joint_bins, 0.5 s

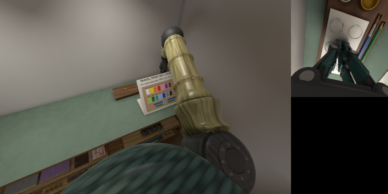R joints 110 27 -24 58 18 -52 55, 807 -739 48, 0 0 -100, -99 17 0, 5. Torso joints 658. Base. Head -33 48. Camera 117 -45 725, 56 -37 -74, -55 -83 0

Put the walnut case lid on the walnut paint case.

130 128 127 130 128 128 128 41 128 128 128 128 128 128
